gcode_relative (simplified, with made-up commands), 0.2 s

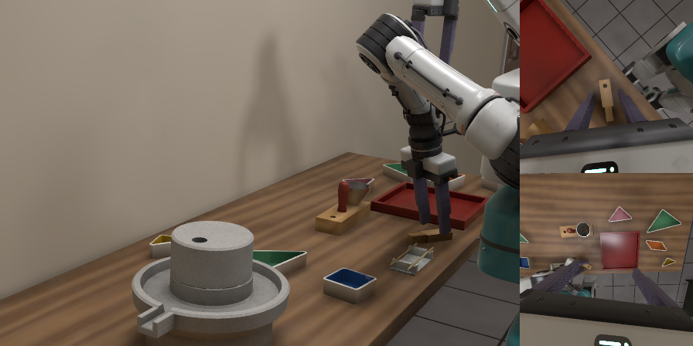R 381 -318 351, 1 0 -100, -20 -98 0, 128. L 287 -178 39, -15 -22 -96, -83 56 0, 55. Base. Camera -129 1367 553, 47 -84 -26, -87 -50 5

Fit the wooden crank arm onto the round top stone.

T2 G91 G1 X-0.1 Y0.2 Z-15.7
